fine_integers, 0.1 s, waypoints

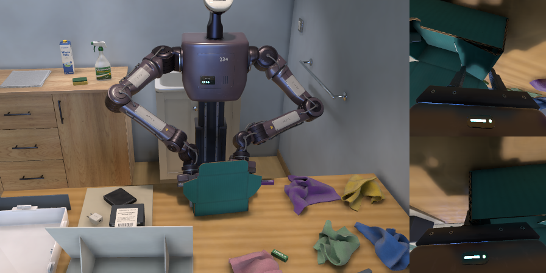R 508 -108 23, 62 7 -78, -12 99 0, 9. L 486 82 68, 67 -8 -74, -12 97 -22, 54. Base. Camera 1869 -144 1067, -88 5 -48, 5 100 1
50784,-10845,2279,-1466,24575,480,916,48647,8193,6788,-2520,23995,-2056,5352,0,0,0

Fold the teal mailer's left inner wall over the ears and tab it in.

50504,-10602,1534,-1403,24392,489,732,48655,8396,4288,-1531,24293,458,4140,-16,17,-3
